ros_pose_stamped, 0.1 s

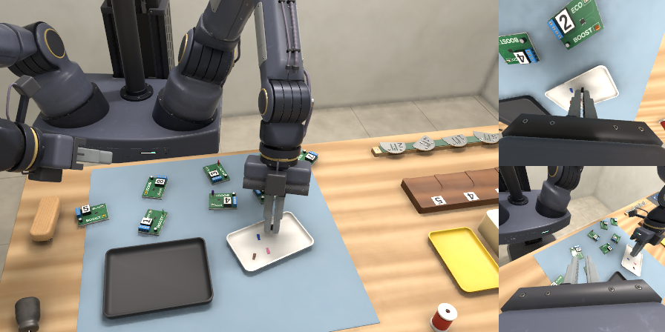R 454 50 147, -58 54 -61, 44 84 33, 13. L 495 345 31, 36 -4 -93, 15 99 1, 4. Camera 1014 278 636, -75 3 -67, 1 100 4
right_pose: {position: {x: 0.4540, y: 0.0504, z: 0.1469}, orientation: {x: -0.147, y: -0.884, z: -0.246, w: 0.369}}
right_gripper: {position: 0.0132}
left_pose: {position: {x: 0.4949, y: 0.3445, z: 0.0312}, orientation: {x: 0.075, y: 0.980, z: -0.008, w: 0.187}}
left_gripper: {position: 0.0042}

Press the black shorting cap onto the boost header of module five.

right_pose: {position: {x: 0.4533, y: 0.0499, z: 0.1467}, orientation: {x: -0.144, y: -0.884, z: -0.248, w: 0.369}}
left_pose: {position: {x: 0.4895, y: 0.3307, z: 0.0506}, orientation: {x: 0.204, y: 0.958, z: 0.033, w: 0.197}}
left_gripper: {position: 0.0000}
